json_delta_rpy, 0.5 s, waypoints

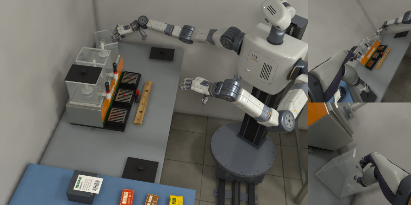R 266 -965 150, 28 -56 -78, 86 -21 46, 24, tips 15 26 125, 23 66 125, 7 65 126, -10 40 66, -22 39 59. L 573 -88 458, 0 -36 -93, 0 93 -36, 96, tips 15 12 123, 21 -106 124, 4 -106 125, -13 -107 122, -28 -104 102. Base. Camera 1476 496 1527, -50 -46 -73, -68 73 1

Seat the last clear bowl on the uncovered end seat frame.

{"right": {"position": {"x": 0.0, "y": -0.1, "z": 0.0}, "grip": 0.06, "thumb": {"thumb_x": 0.1, "thumb_y": 10.1, "thumb_z": 0.2}, "index": {"index_x": 0.0, "index_y": -9.2, "index_z": 0.1}, "middle": {"middle_x": 0.0, "middle_y": -11.1, "middle_z": 0.1}, "ring": {"ring_x": 0.0, "ring_y": -0.1, "ring_z": -0.1}, "little": {"little_x": 0.3, "little_y": 0.1, "little_z": -0.4}}, "base": {"forward": 0.0, "left": -0.1, "turn_left": 0.0}}
